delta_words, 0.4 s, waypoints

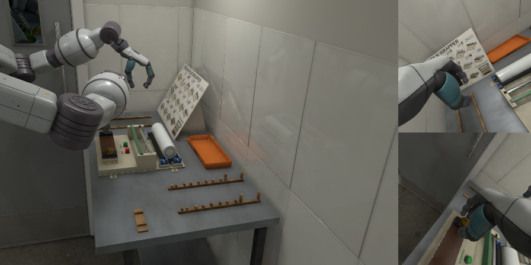R -363 581 1381, 0 100 0, -39 0 92, 36, tips 21 30 153, 34 86 155, 9 86 155. L -250 443 1579, -1 100 -1, -95 -1 -30, 41, tips 21 -27 153, 33 -88 154, 9 -89 154. Base. Camera 1476, 2 39 92, 100 -5 0

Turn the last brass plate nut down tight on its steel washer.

R up 3 ccw 4 open 1t500500500i500500500m500500500 L right 0 close 1t500500500i500500500m500500500 B500500500
